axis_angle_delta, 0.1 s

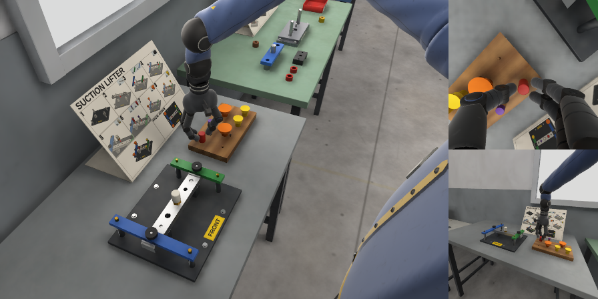R 779 -182 67, 1 -1 -100, 55 83 0, 25, tips 0 -24 176, 15 24 178, -15 23 178. Base. Camera 180 466 856, 43 -56 -71, -79 -61 0

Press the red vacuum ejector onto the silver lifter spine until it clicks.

position: 0.0 -0.1 -1.4; rotation: 0.68 -0.73 -0.06 0.3; gripper: 1.1; thumb: 0.0 0.5 -0.2; index: 0.0 -0.4 -0.1; middle: 0.0 -0.4 -0.1
base: 0.0 0.0 0.0
